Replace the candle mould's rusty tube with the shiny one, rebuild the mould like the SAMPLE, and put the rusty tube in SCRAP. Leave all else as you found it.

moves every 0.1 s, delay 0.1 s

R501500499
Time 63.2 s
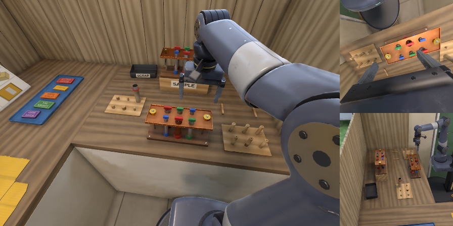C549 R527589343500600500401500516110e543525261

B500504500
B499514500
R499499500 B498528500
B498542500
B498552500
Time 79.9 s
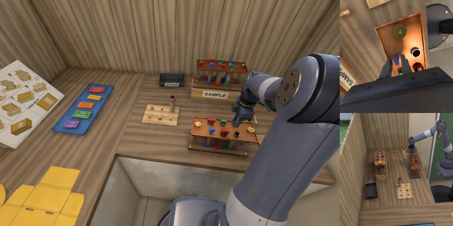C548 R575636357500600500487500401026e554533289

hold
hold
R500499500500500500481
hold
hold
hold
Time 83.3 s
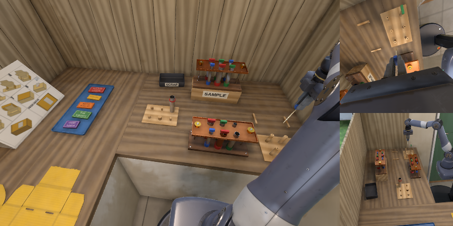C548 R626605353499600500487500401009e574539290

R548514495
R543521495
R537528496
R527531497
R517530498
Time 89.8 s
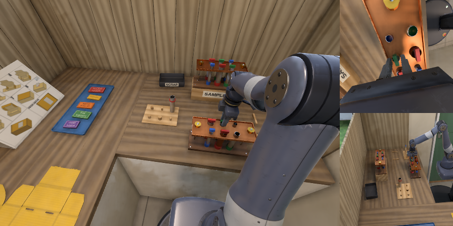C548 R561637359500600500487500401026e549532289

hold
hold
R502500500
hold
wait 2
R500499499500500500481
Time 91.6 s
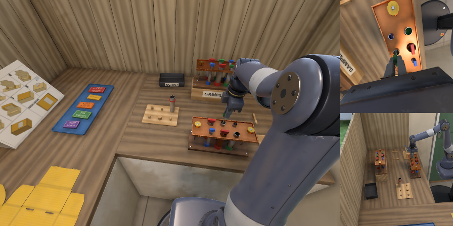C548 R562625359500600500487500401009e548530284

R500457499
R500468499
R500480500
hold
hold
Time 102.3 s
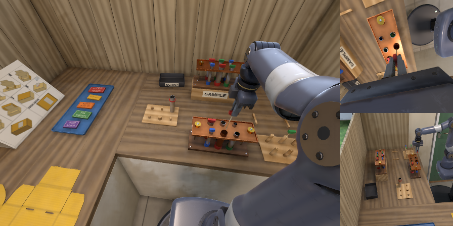C548 R560605345500600500487500401009e544525265

hold
hold
hold
R514499498
R529498496
R543497493
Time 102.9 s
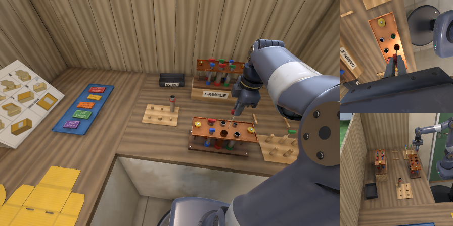C548 R564604345500600500487500401009e545525265

R551496492
R555498492
R555501492
R556502491
R556503491
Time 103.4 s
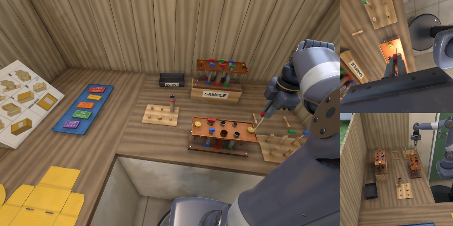C548 R591604341499600500487500401009e550526269

R556504492
R555505492
R554507492
R554511492
R551520492
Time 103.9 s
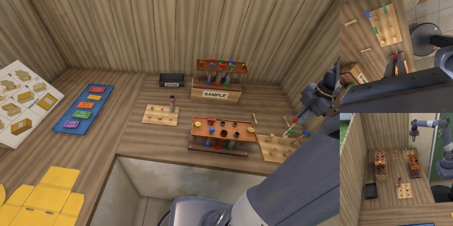C548 R621607337499600500487500401009e563530276

R546528493
R535533495
R522533497
R511527498
R505520499
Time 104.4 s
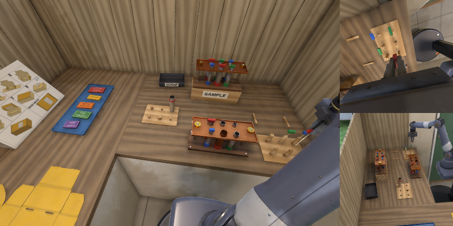C548 R640622334500600500487500401009e578537283

R501510499
hold
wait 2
R500500500
hold
R501502500
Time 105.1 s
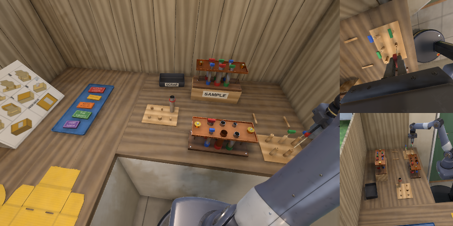C548 R641626334500600500487500401009e580538284

R502506499
R503509499
R502509499
R500509500
R499510500
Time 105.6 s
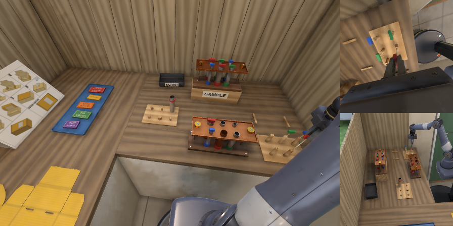C548 R642630334500600500487500401009e581540285

R499515499
R500523499
R500527499
R499527499
R499521500
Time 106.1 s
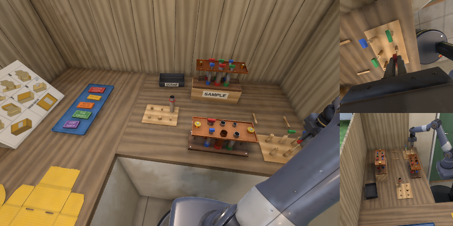C548 R642641334500600500487500401009e584542287

R500512500
R500506499
hold
hold
R500500500500500500517
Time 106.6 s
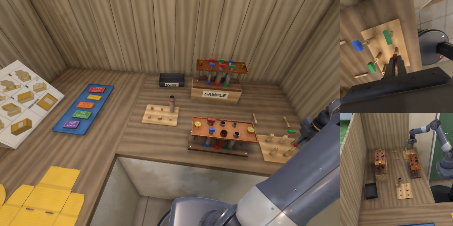C548 R642646334500600500487500401009e586544289

hold
hold
hold
R499499499
hold
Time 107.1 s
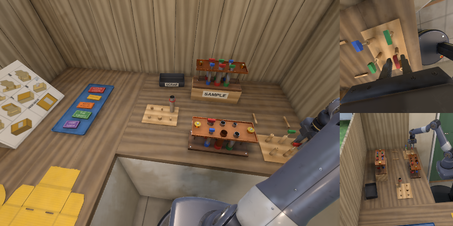C548 R642646334500600500487500401026e586544289

R499493499
R500481500
R495469500
R486463501
R473465504
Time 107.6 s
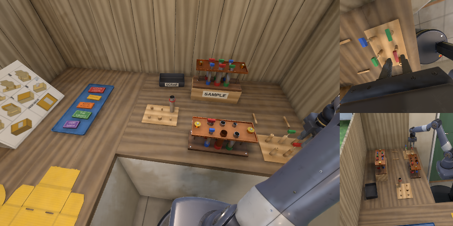C548 R642639334500600500486500401026e585544287

R460475506
R451485506
R447493506
R447497507
R447497507
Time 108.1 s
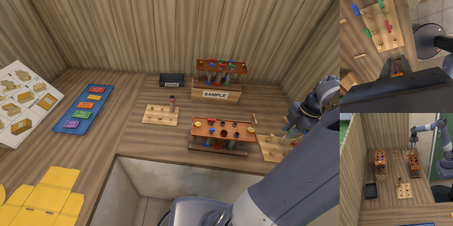C548 R620628337500600500487500401026e568533281

R447497507
R447498507
R447498507
R447497507
R447497508
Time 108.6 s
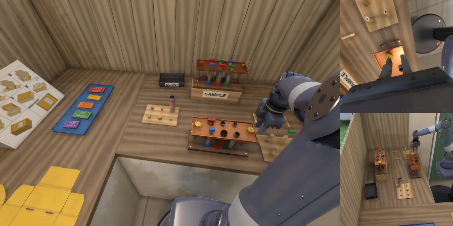C548 R588626341501600500487500401026e555528276

R446498508
R448498507
R448499507
R449502507
R454508506
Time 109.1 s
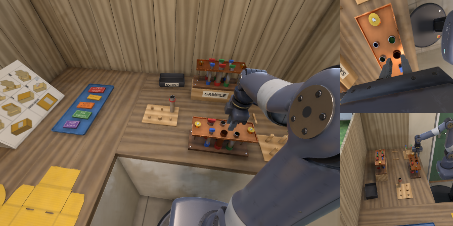C548 R562626345501600500487500401026e546526273

R465515505
R479520503
R492520501
R498517500
R500512500
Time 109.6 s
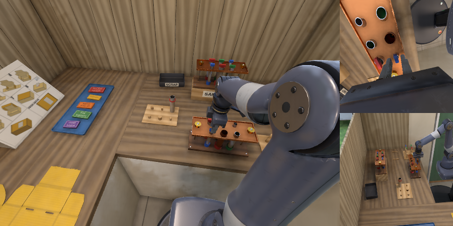C548 R546634347500600500487500401026e543527277

hold
R501501500
hold
hold
R500499499500500500481
hold
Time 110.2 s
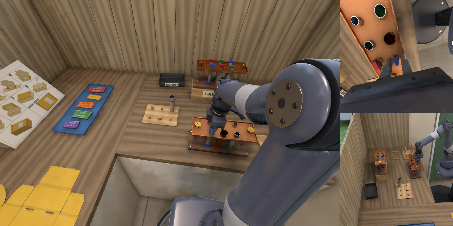C548 R546637347500600500487500401026e543528279

hold
hold
R501500500
hold
R501494499
R500483499
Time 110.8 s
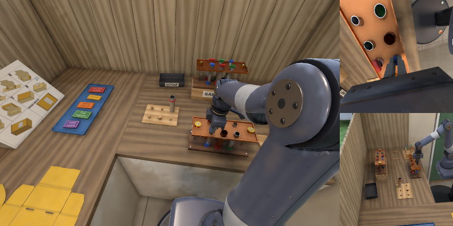C548 R546637347500600500487500401009e543528279

R500470499
R500458500
R501453500
R501450500
R500457499
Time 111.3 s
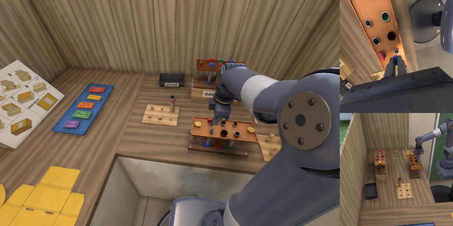C548 R546619347500600500487500401009e543526270

R500468499
R500480499
hold
R501498500
R501500500
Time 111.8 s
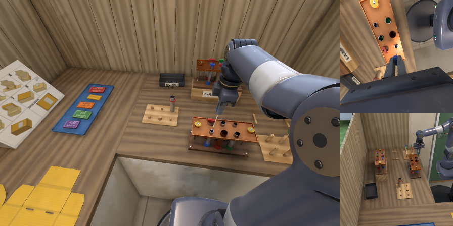C548 R546605347500600500487500401009e543525265

hold
R507499498
R519498497
R534497495
R545497493
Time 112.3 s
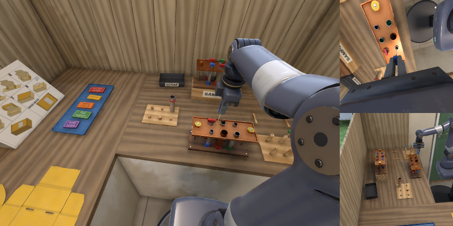C548 R550604346500600500487500401009e543525265

R552497492
R555499492
R554501492
R555503492
R554504492
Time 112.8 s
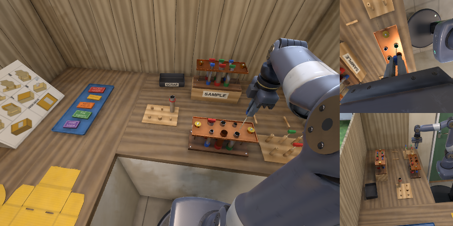C548 R577604343499600500487500401009e547525267

R555504492
R554506492
R553510492
R550517493
R548525493
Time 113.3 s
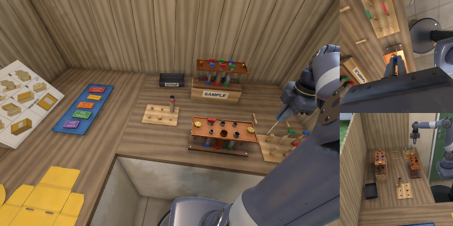C548 R602606339499600500487500401009e557528273

R538530494
R527534496
R515530498
R508524498
R503513499
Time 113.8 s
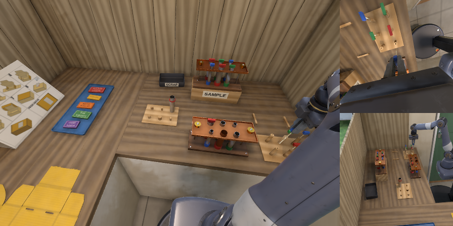C548 R623621337499600500487500401009e569533281

R500505500
hold
hold
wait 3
R499500499
hold
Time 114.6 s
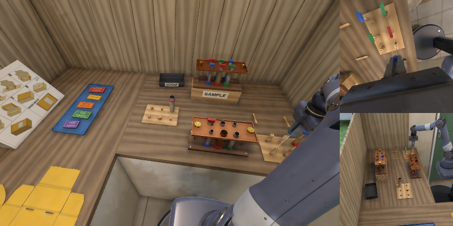C548 R624626336500600500487500401009e570533282

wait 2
R503504499
R505509498
R504510499
R501509500
R499509500
